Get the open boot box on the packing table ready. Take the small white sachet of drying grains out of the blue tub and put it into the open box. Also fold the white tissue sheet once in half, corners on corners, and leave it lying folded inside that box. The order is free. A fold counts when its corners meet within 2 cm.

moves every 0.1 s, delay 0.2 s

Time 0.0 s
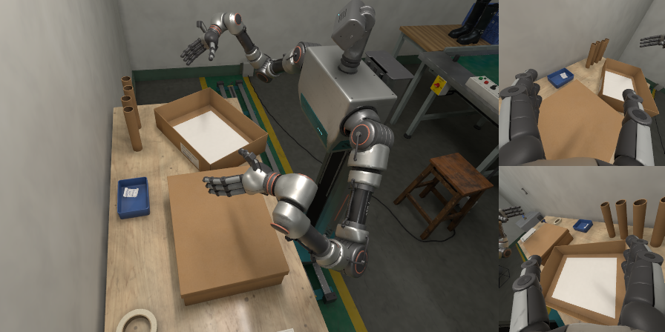C546 R460674571464535413420536548126t500425645i523574647m500574647r477574647e543713625 L501664402424533556556488582126t500576645i523426647m500426647r477426647e595711362

hold
Re506493509
Re514481523
Re518473530
Re518470529
Re517468526
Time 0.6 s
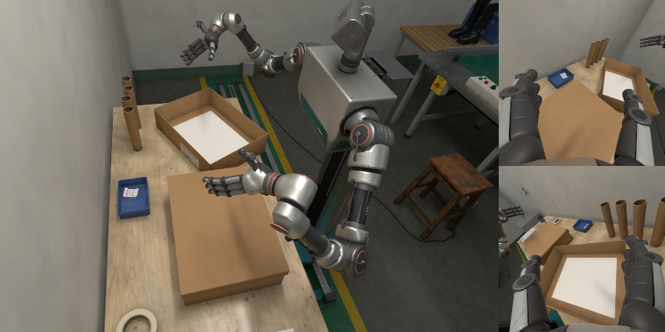C546 R460674571464535413420536548126t500425645i523574647m500574647r477574647e548706633 L501664402424533557556488582126t500576645i523426647m500426647r477426647e595711362

Re515467523
Re512467520
Re508476513
hold
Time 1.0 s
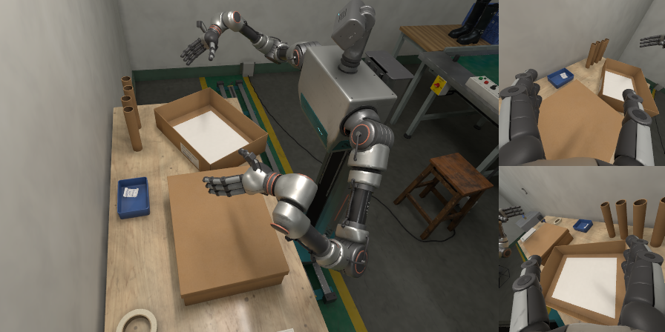C546 R460674571464535413420536547126t500425645i523574647m500574647r477574647e555691644 L501665402424533557556488582126t500576645i523426647m500426647r477426647e595711362

hold
hold
B500499501
B500494504
B500485510
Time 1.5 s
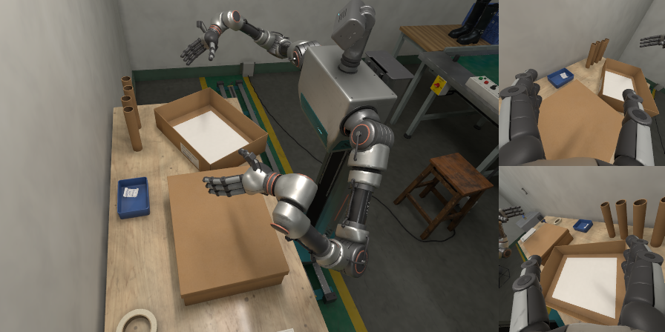C546 R460674571464535413420536548126t500425645i523574647m500574647r477574647e555689645 L501665402424533556556488582126t500576645i523426647m500426647r477426647e595711362

B500476518
B499467524
B498458530
B498451535
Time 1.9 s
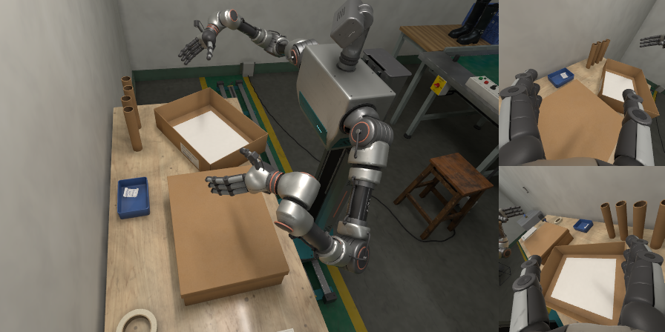C546 R454674572469535412418536544126t500425645i523574647m500574647r477574647e546689651 L504665405422533553552488585126t500576645i523426647m500426647r477426647e600711371

B496445539
B493441543
B491437546
B489435547
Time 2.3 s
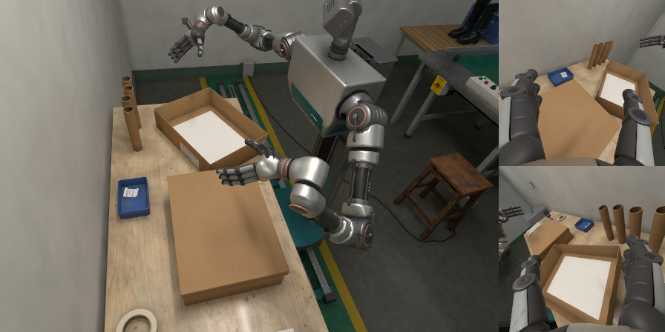C546 R443674576478535409414536535126t500425645i523574647m500574647r477574647e523689666 L509665415417533544543488589126t500576645i523426647m500426647r477426647e610711394

B486434548
B483435548
B481437547
B481441544
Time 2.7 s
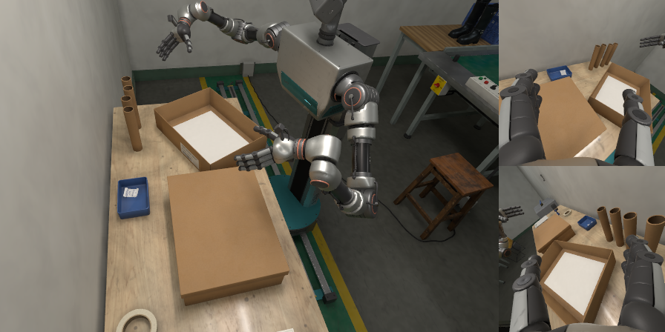C546 R429674581493535406409536520126t500425645i523574647m500574647r477574647e497689682 L521665434411533530528488595126t500576645i523426647m500426647r477426647e623711426

B480446541
B480453537
B482459533
B483466528
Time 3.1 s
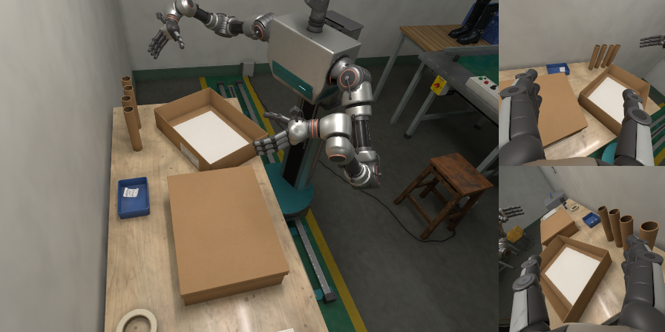C546 R422674585504535406407536509126t500425645i523574647m500574647r477574647e476689693 L530664449408533519516488598126t500576645i523426647m500426647r477426647e634711455

B486474522
B491482515
B495490509
hold
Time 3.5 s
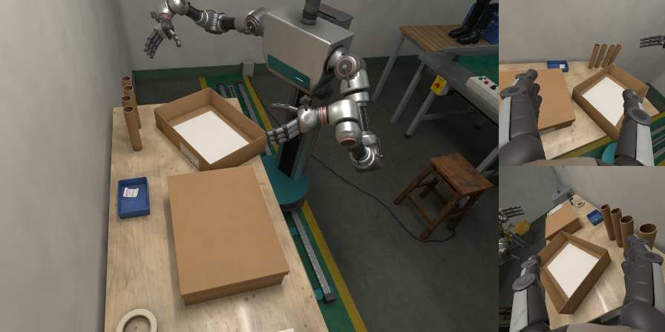C546 R419674587512534407407536502126t500425645i523574647m500574647r477574647e465689698 L538664460406533512508489599126t500576645i523426647m500426647r477426647e639711472

hold
hold
hold
hold
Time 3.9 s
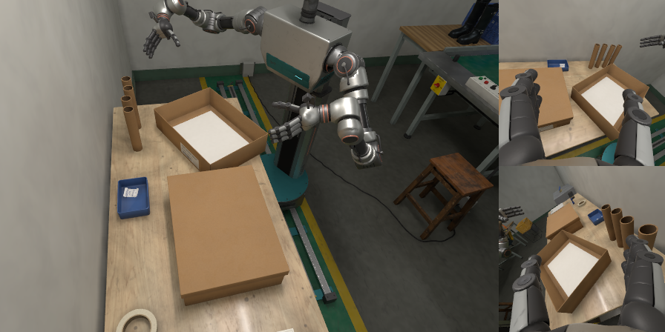C546 R419674586512535407407536501126t500425645i523574647m500574647r477574647e464689698 L539665461406533511507488599126t500576645i523426647m500426647r477426647e640711473

hold
hold
hold
R502504494500496506500t500501500 L494498507509500498500t500498500i500501500m500501500r500501500
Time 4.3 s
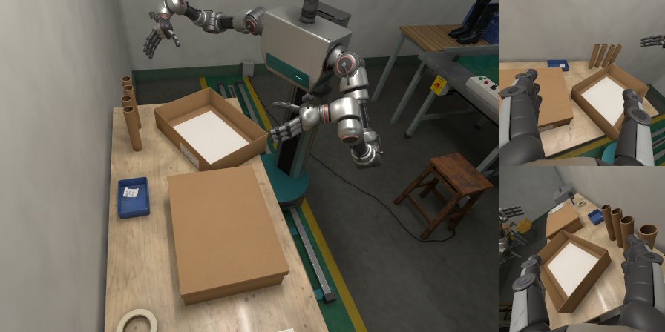C546 R418674587512535407407536501126t500425645i523574647m500574647r477574647e464689698 L538664461406533511508488599126t500576645i523426647m500426647r477426647e640711473

R504509489499491511500t500506502i500497501m500497501r500497501 L487495515518501495500t500493502i500504501m500504501r500504501
R505512487499489514500t500502500i500498500m500498500r500498500 L484494519522502494500t500496500i500504500m500504500r500504500
R506513486499489515500t500504500i500496500m500496500r500496500 L483494520524501493500t500491503i500505502m500505502r500505502
R507513485499488516500i500496499m500496499r500496499 L483494522525501492500t500500499i500501499m500501499r500501499
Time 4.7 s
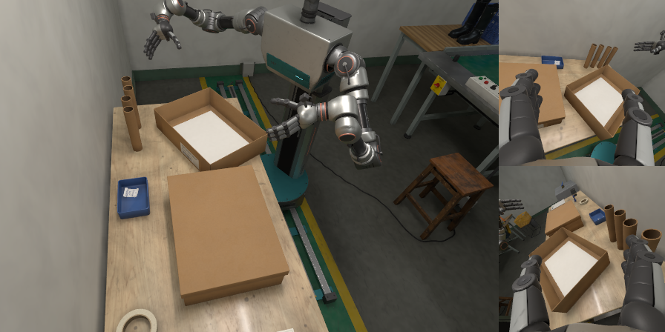C546 R420677583518536408403522490126t500428646i523572647m500572647r477572647e462688697 L534663467409536520507466594124t500571646i523429647m500429647r477429647e635708470

R507512485499488516500t500503499i500496499m500496499r500496499 L483494524526501490500t500498499i500503499m500503499r500503499
R507512486499488516500t500503500i500496500m500496500r500496500 L481495525525501488500e472492491
R507512486499487516500t500505499i500495500m500495500r500495500 L480496525524501487500t500498499i500504500m500504500r500504500
R506512486499487516500t500503499i500495500m500495500r500495500 L480497526523500486500t500497499i500505500m500505500r500505500
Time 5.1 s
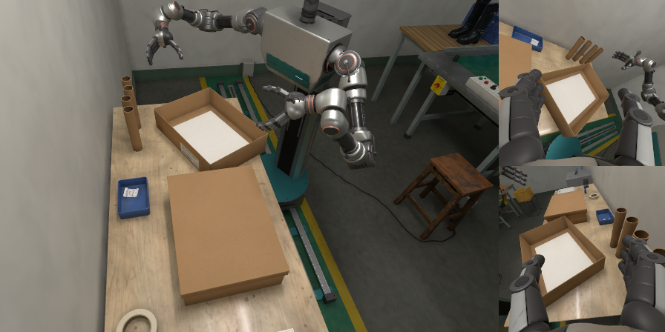C546 R423683576525541412404498472118t500431645i523567647m500567647r477567647e457685693 L527661478415540536499433574118t500568646i523433647m500433647r477433647e624704466

R506512486498487516500t500505500i500495500m500495500r500495500 L481499527522500484500t500494500i500505500m500505500r500505500
R507511487498488516500t500504500i500495500m500495500r500495500 L482500528521500482500t500497500i500505500m500505500r500505500
R507511487499488516500t500505500i500495500m500495500r500495500 L481502528519499480500t500495500i500505500m500505500r500505500
R506511487499487516500t500508500i500495500m500495500r500495500 L480504529517498479500t500492500i500505500m500505500r500505500
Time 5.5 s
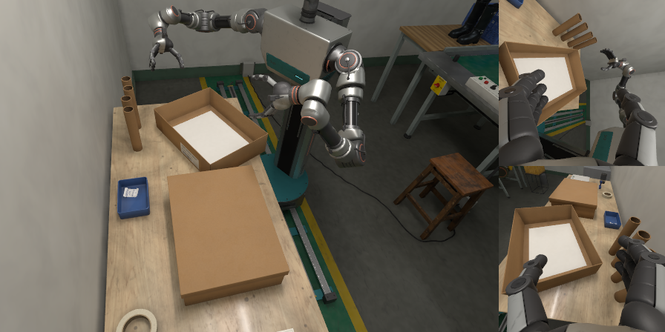C546 R426688570531546417415474454107t500436645i523561647m500561647r477561647e453686687 L519660490427546550479415548107t500564645i523439647m500439647r477439647e612699463

R506511487499487516500t500505500i500495500m500495500r500495500 L481507530515497478500t500491500i500505500m500505500r500505500
R507511487499487516500t500507500i500495500m500495500r500495500 L482509530513496477500t500492500i500505500m500505500r500505500e467490501
R507511488499487516500t500503500i500495500m500495500r500495500 L482512530511495476500t500493500i500505500m500505500r500505500
R506511489499487516500t500507500i500495500m500495500r500495500 L482515531509493475500t500493500i500505500m500505500r500505500
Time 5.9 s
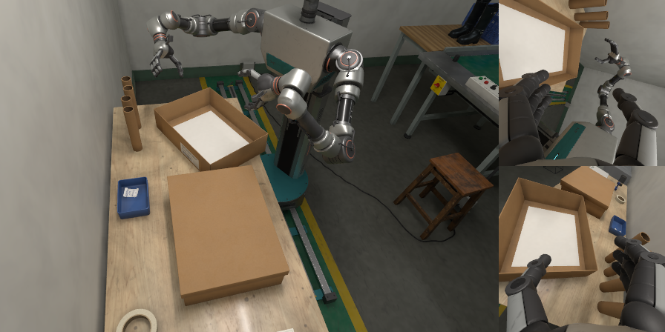C546 R429693564535554423435455439095t500442645i523555647m500555647r477555647e450690679 L511663504442557559448419527094t500556645i523444647m500444647r477444647e597694462

R505510489499487516500t500504500i500495500m500495500r500495500 L483518530506491475500t500493500i500505500m500505500r500505500
R506510489499486516500t500507500i500495500m500495500r500495500 L484522529504490475500t500494500i500505500m500505500r500505500
R506510489499486516500t500504500i500495500m500495500r500495500 L484524529502489475500t500494500i500505500m500505500r500505500
R505510489499487515500i500495500m500495500r500495500 L484526529499487476500t500494500i500505500m500505500r500505500
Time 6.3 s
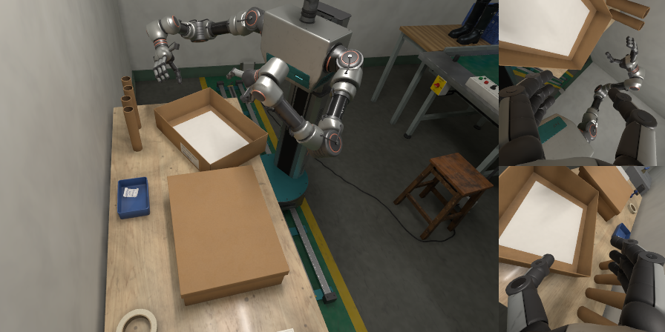C546 R431698560536561429459443429085t500447645i523550647m500550647r477550647e447693671 L505670516457568559421440513083t500550645i523449647m500449647r477449647e584689465

R505511490499487515500t500504500i500495500m500495500r500495500 L485528528497486477500t500494500i500507500m500507500r500507500
R506511491500486515500t500503500i500495500m500495500r500495500 L486530527495485479500t500494499i500505500m500505500r500505500
R506510490500486515500t500505500i500495500m500495500r500495500 L486532526493483480500t500494499i500505500m500505500r500505500
R505510490500486515500t500509500i500495500m500495500r500495500 L487533525492482481500t500494500i500505500m500505500r500505500e473485512
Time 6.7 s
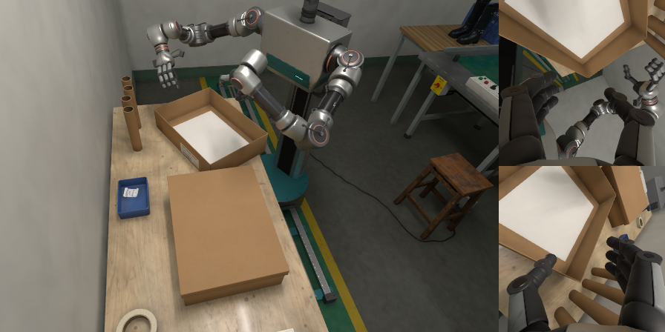C546 R434703555535569437489436424075t500451645i523544647m500544647r477544647e445695664 L498683529474583550404472496071t500544645i523456647m500456647r477456647e571684470

R505511491501486515500t500505500 L488534524491481483500i500505500m500505500r500505500e474483512
R504510491501486515500t500499500i500498500m500498500r500498500 L488535522489480485500t500495500i500505500m500505500r500505500e473490517
R504510491501486515500t500502500i500495500m500495500r500495500 L488534521487480487500t500495500i500505500m500505500r500505500e471491521
R504510492501486515500t500504500i500495500m500495500r500495500 L488534520487480489500t500495500i500505500m500505500r500505500e472490522
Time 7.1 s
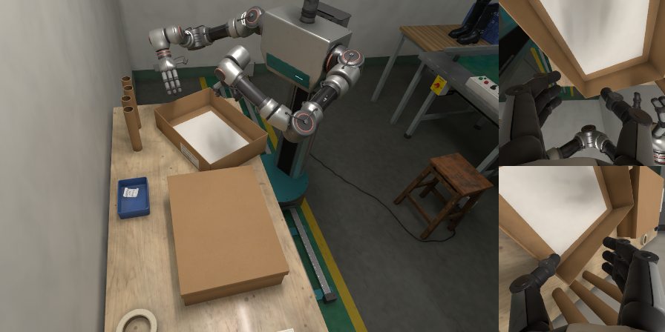C546 R436708551531578445521438424064t500457645i523539647m500539647r477539647e444697656 L493699539488594532404497471059t500538645i523461647m500461647r477461647e559679477

R504509492501486514500t500507500i500495500m500495500r500495500 L489533518487480491500t500495500i500505500m500505500r500505500e474489522
R503509493502488513500t500510500i500495500m500495500r500495500 L490530516487481492500t500495500i500505500m500505500r500505500e475491524
R503508493502489511500t500505500 L492525514489484494500t500496500i500505500m500505500r500505500e478491523
R502505496501494506500t500505500 L495515508493491497500t500499500i500502500m500502500r500502500e487494514
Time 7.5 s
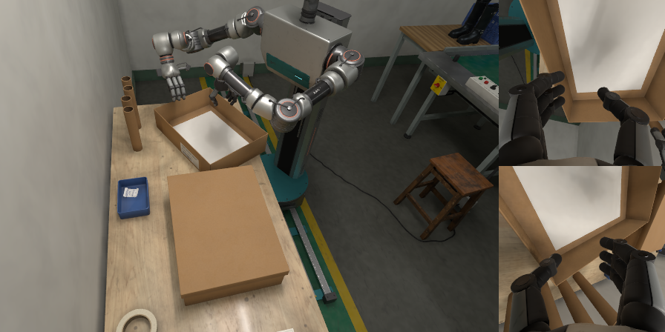C546 R437712547524585453550448431056t500460645i523535647m500535647r477535647e443697650 L488714548497600509418503443049t500533645i523467647m500467647r477467647e547674487

Rt500507499i500496500m500496500r500496500 L498505502t500492498i500504499m500504499r500504499e496497504
R500500500500500500500t500511497i500494499m500494499r500494499 Lt500499500i500502500m500502500r500502500
Rt500501500i500499500m500499500r500499500 Lt500495499i500503500m500503500r500503500
R500500500i500502500m500502500r500502500 Lt500502500i500501500m500501500r500501500
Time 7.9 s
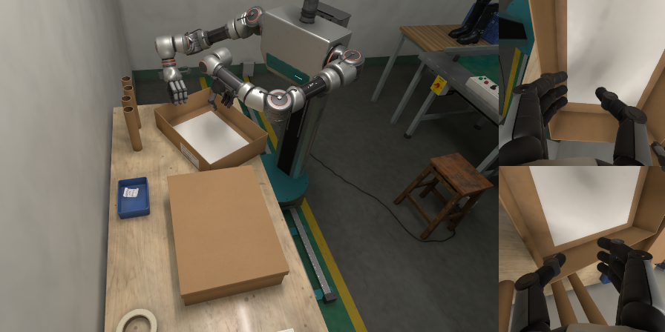C546 R437714546521587456559453434045t500467645i523531647m500531647r477531647e442697649 L487719550501600500425501434040t500529644i523471646m500471646r477471646e543673491

R500500500500500500500t500496501e493484508
Ri500502500m500502500r500502500e487467514
Re487463514
Re490466513
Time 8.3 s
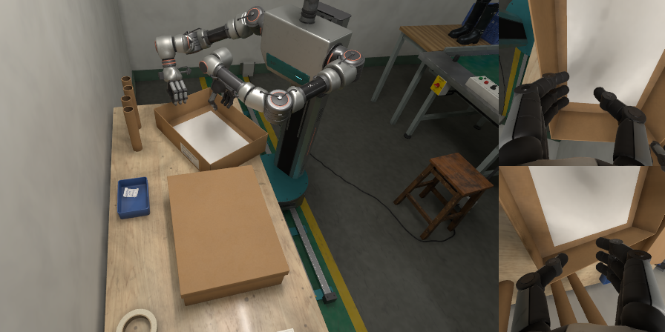C546 R437714546520588456559453434045t500468645i523531646m500531646r477531646e440690652 L487719550501600500425501434039t500529644i523472646m500472646r477472646e544673491

Re492468511
Re493468508
Re494469506
Re495470504 L500500500500499500500
